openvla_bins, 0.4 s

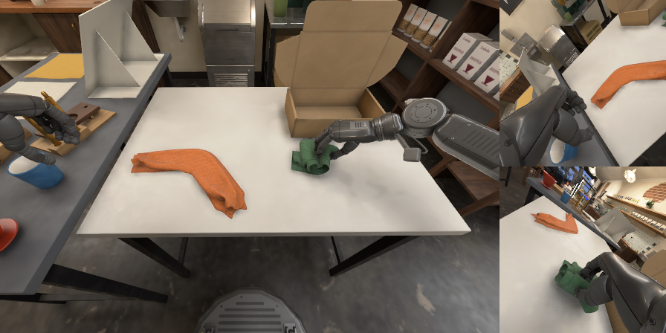R 216 -33 551, -29 52 80, -91 -42 -6, 12, tips 15 32 125, 21 59 126, 4 59 125, -13 50 122, -28 60 110. L -361 -35 361, 0 62 78, -21 77 -61, 39, tips 15 -20 124, 21 -74 125, 4 -73 126, -13 -74 122, -27 -76 109. Base. Head 0 43. Camera 423, 0 -62 -78

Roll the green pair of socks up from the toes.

95 105 108 110 171 89 0 128 126 129 128 125 129 128 124 129 128 128 128 129 123 127 128 128 128 128 128 128 102 128 128 128 128 128 128 128 128 128 128 128 128 128 128 128 128 128 128 128 128
